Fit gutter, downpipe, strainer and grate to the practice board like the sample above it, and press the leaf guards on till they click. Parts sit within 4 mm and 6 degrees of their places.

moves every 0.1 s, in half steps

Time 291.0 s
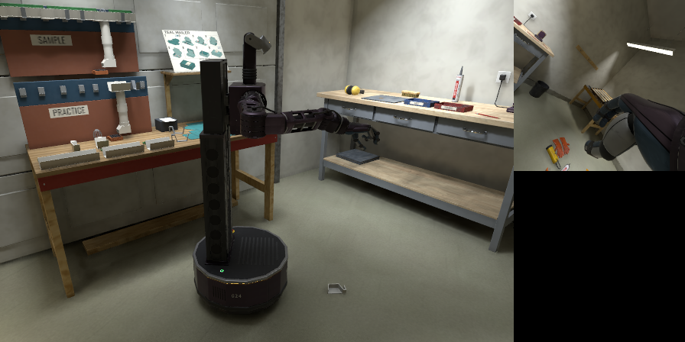C521 R605582546555584497584445496031t513518604i520561605m505561605r492534555l482533550e500557521

R501544501e500544500
R500542503e500544500
R499544501e497544500
R499542501e497542500
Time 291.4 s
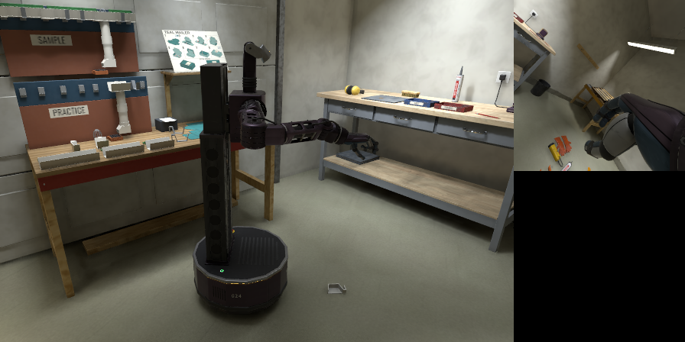C521 R606590546555584497584445496031t513518604i520561605m505561605r492534555l482533550e500566521

R500540503e500542500
R500542503e500544500
R500540503e500544500
R499540501e499544499
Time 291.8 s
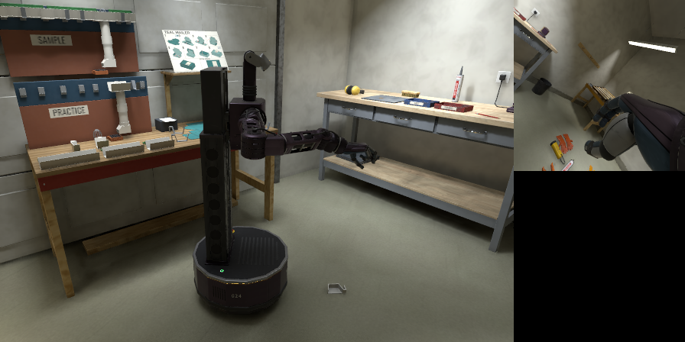C521 R606600546555584497584445496031t513518604i520561605m505561605r492534555l482533550e500575521

R500542503e500544500
R501542501e500544500
R501544501e500544500
R499544501e497544500
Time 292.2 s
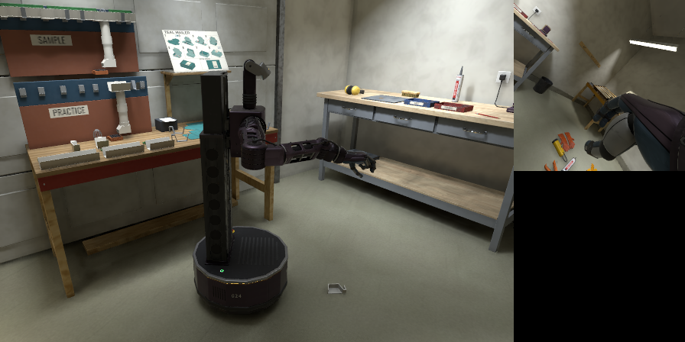C521 R606608546555584497584445496031t513518604i520561605m505561605r492534555l482533550e500585521

R499540501e497542500
R499540501e500542500
R500542503e500542500
R500542503e500542500
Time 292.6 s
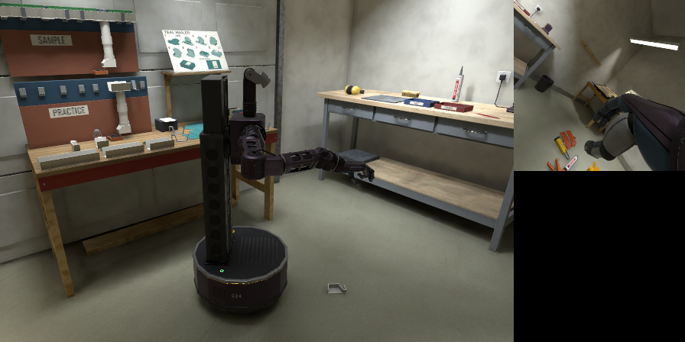C521 R606618546555584497584445496031t513518604i520561605m505561605r492534555l482533550e500593521

R500540503e500542500
R500534500e500542500
R500528500e500542500
R499520501e500530500
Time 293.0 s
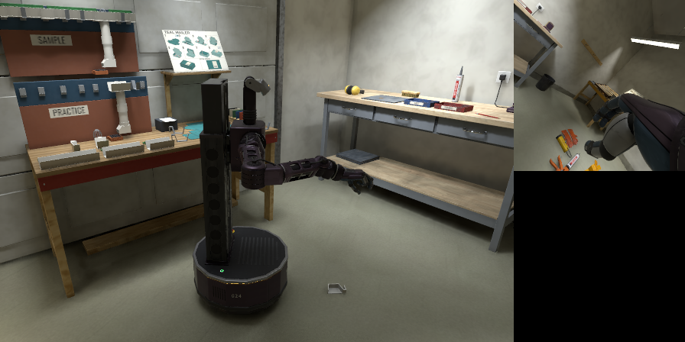C521 R606626546555584497584445496031t513518604i520561605m505561605r492534555l482533550e500602521

R500510503e500516500
hold
hold
hold
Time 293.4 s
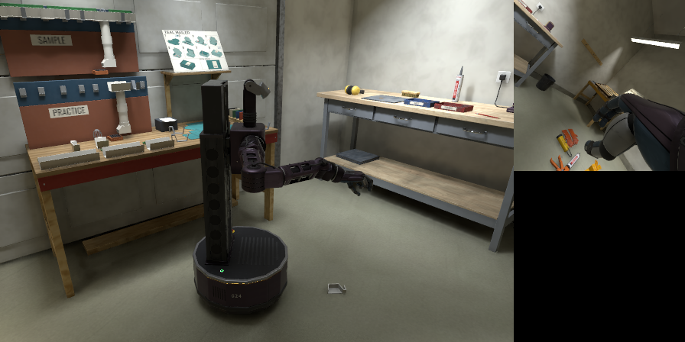C521 R606627546555584497584445496031t513518604i520561605m505561605r492534555l482533550e500604521

hold
R499502501
R499506501
R500514503e500512500
R501522501e500524500
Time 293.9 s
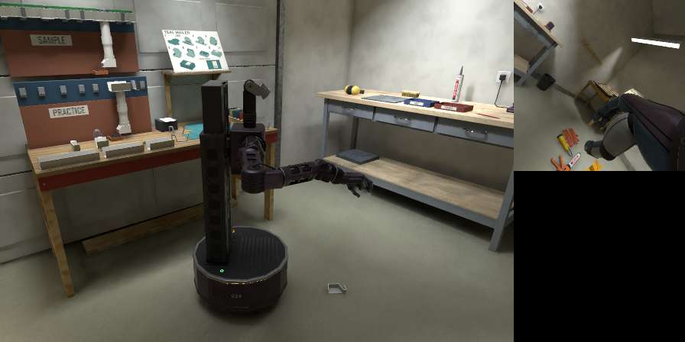C521 R606629546555584497584445496031t513518604i520561605m505561605r492534555l482533550e500605521

R500528500e500532500
R499534501e499536499
R500542503e500540500
R500550503e500544500
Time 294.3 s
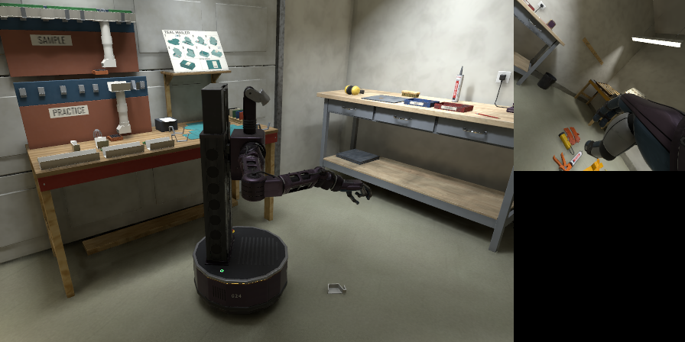C521 R606637546555584497584445496031t513518604i520561605m505561605r492534555l482533550e500612521

R501552501e500546500
R499548501e499546499
R499544501e499544499
R499544501e500544500
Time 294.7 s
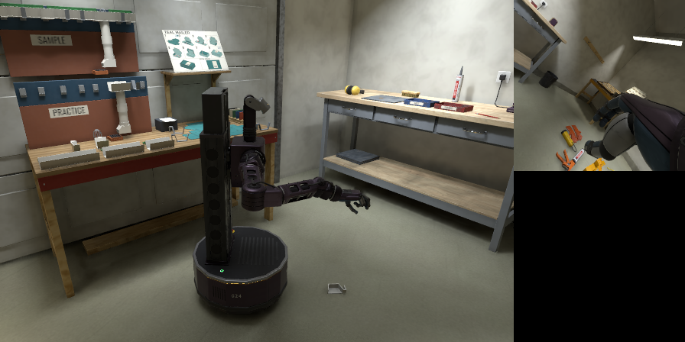C521 R606648546555584497584445496031t513518604i520561605m505561605r492534555l482533550e500622521

R501544501e500544500
R501544501e500544500
R499544501e500544500
R499542501e497542500
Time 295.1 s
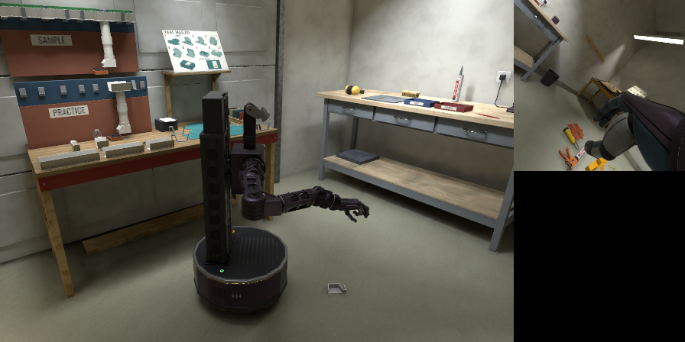C521 R606657546555584497584445496031t513518604i520561605m505561605r492534555l482533550e500631521

R500538500e500540500
R501538501e500540500
R500538503e500542500
R499542501e500544500
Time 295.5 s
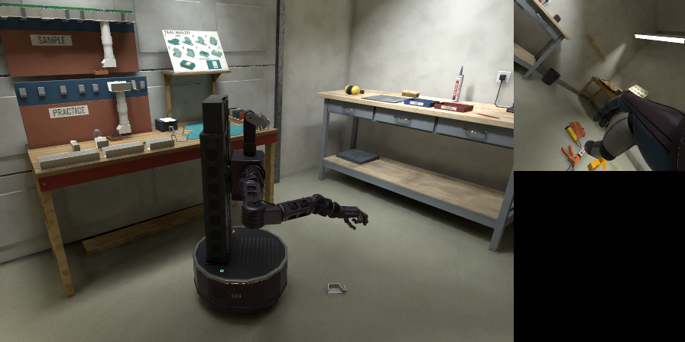C521 R606666546555584497584445496031t513518604i520561605m505561605r492534555l482533550e500640521

R500542500e497544500
R500544500e500544500
R500542503e500542500
R500540503e500542500
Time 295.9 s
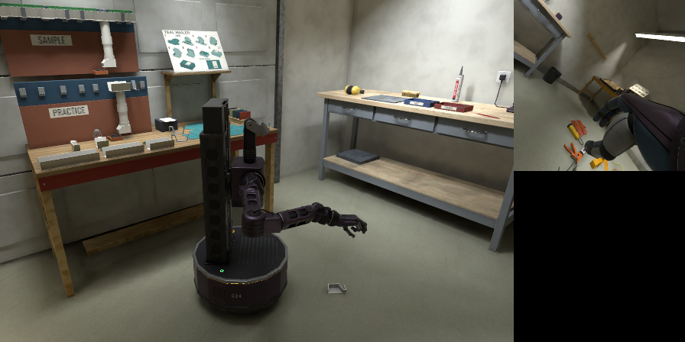C521 R606674546555584497584445496031t513518604i520561605m505561605r492534555l482533550e500649521

R499540501e500542500
R500538500e499542499
R500542500e500544500
R501542501e500544500
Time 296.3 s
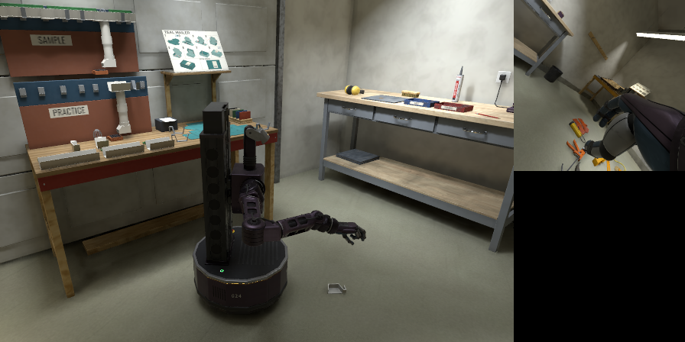C521 R606684546555584497584445496031t513518604i520561605m505561605r492534555l482533550e500658521

R500544503e500544500
R499542501e500544500
R499542501e497544500
R500542500e500542500
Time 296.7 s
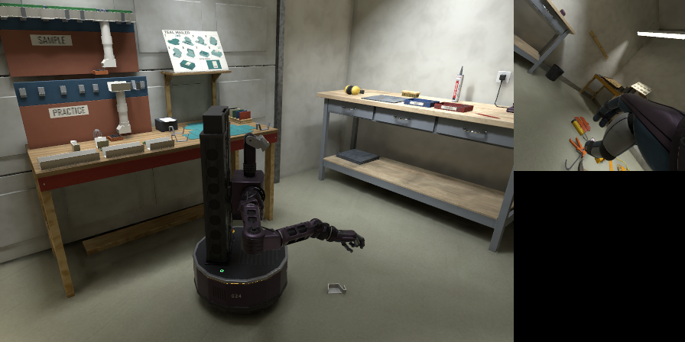C521 R606693546555584497584445496031t513518604i520561605m505561605r492534555l482533550e500667521

R501542501e500542500
R501542501e500542500
R499540501e500542500
R499538501e497542500
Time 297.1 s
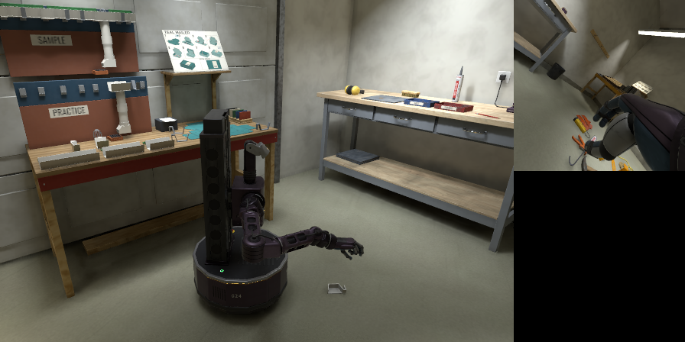C521 R606701546555584497584445496031t513518604i520561605m505561605r492534555l482533550e500676521

R499530501e500542500
R500522500e500534500
R500514500e500520500
Re500508500
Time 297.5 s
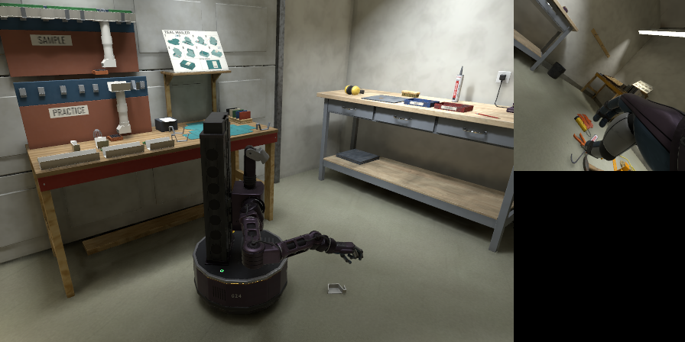C521 R606706546555584497584445496031t513518604i520561605m505561605r492534555l482533550e500683521

hold
hold
hold
R500522521507500504500
R497544543515500508500
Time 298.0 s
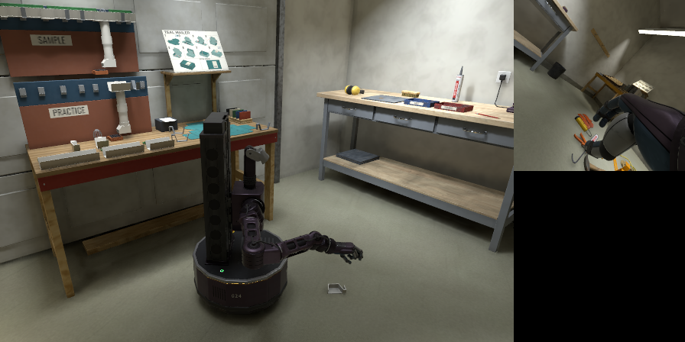C521 R606706546555584498584445496031t513518604i520561605m505561605r492534555l482533550e501683521

R496562561521498513500
R497572570524498516500
R496578574525498517500
R494580575526498515500
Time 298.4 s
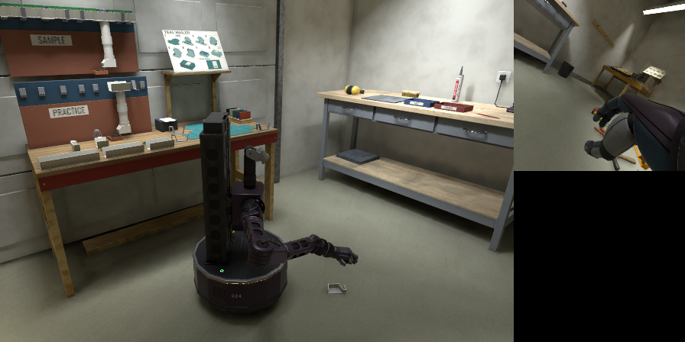C521 R604722562545588513589456488031t513518604i520561605m505561605r492534555l482533550e508682522

R496580577526498515500
R497580575528500517500
R496578574528500517500e565510517
R496578574526498515500e562518520
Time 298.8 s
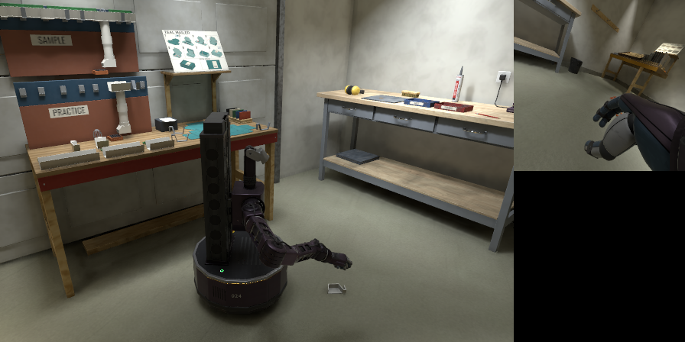C521 R603737576536589529593469482031t513518604i520561605m505561605r492534555l482533550e520684525

R496580574526498515500
R496578571524498516500
R497578570524498516500
R498582565522500514500
